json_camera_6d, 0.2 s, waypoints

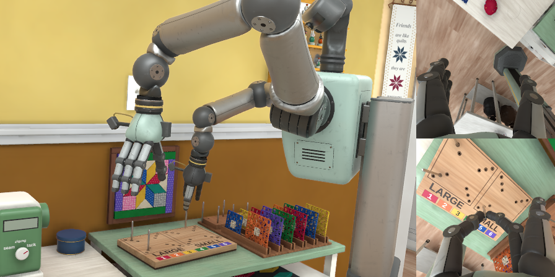R -72 228 1744, -24 94 25, 14 -22 97, 1, tips 0 -11 145, 23 88 141, 0 8 146, -23 87 141. L -137 90 1094, -7 99 14, 41 -10 91, 126, tips 0 76 145, 23 -74 147, 0 -74 147, -23 -74 147. Base. Camera 635, 8 -99 -14
{"right": {"position": [-0.072, 0.228, 1.744], "rotation": [-0.962, -0.262, 0.080, 0.141, -0.220, 0.965], "gripper": 0.001, "thumb": [0.000, -0.011, 0.145], "index": [0.023, 0.088, 0.141], "middle": [0.000, 0.008, 0.146], "ring": [-0.023, 0.087, 0.141]}, "left": {"position": [-0.137, 0.090, 1.094], "rotation": [-0.908, -0.125, 0.400, 0.412, -0.098, 0.906], "gripper": 0.126, "thumb": [0.000, 0.076, 0.145], "index": [0.023, -0.074, 0.147], "middle": [0.000, -0.074, 0.147], "ring": [-0.023, -0.074, 0.147]}, "base": [0.000, 0.000, 0.000]}

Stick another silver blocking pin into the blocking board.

{"right": {"position": [-0.095, 0.242, 1.712], "rotation": [-0.965, -0.261, 0.034, 0.095, -0.224, 0.970], "gripper": 0.000, "thumb": [0.000, -0.004, 0.141], "index": [0.023, 0.088, 0.140], "middle": [0.000, -0.003, 0.141], "ring": [-0.023, 0.089, 0.140]}, "left": {"position": [-0.137, 0.090, 1.093], "rotation": [-0.908, -0.127, 0.400, 0.412, -0.098, 0.906], "gripper": 0.126, "thumb": [0.000, 0.076, 0.145], "index": [0.023, -0.074, 0.147], "middle": [0.000, -0.074, 0.147], "ring": [-0.023, -0.074, 0.147]}, "base": [0.000, 0.000, 0.000]}
